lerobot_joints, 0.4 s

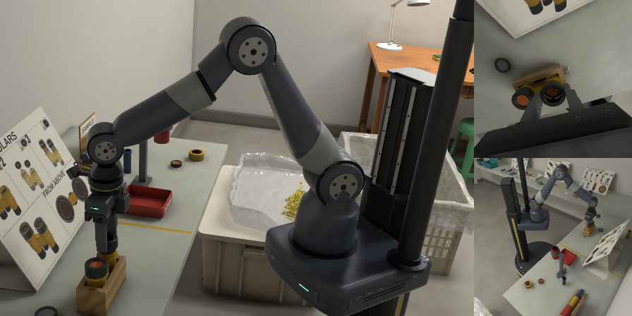R joints 18 43 79 0 59 -156, 533 -154 899, 0 0 -100, -67 -74 0, 43. Torso joints 480. Base. Camera 878 844 1579, -50 -76 -41, -85 52 8
{"j1.pos": 18.2, "j2.pos": 42.6, "j3.pos": 78.7, "j4.pos": 0.3, "j5.pos": 58.7, "j6.pos": -156.2, "grip.pos": 39, "t1.pos": 479.8, "forward.pos": 0.0, "left.pos": 0.0, "turn_left.pos": 0.0}

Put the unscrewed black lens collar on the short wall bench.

{"j1.pos": 23.3, "j2.pos": 46.4, "j3.pos": 70.2, "j4.pos": 0.2, "j5.pos": 63.2, "j6.pos": -155.7, "grip.pos": 31, "t1.pos": 479.8, "forward.pos": 0.0, "left.pos": 0.1, "turn_left.pos": 0.0}
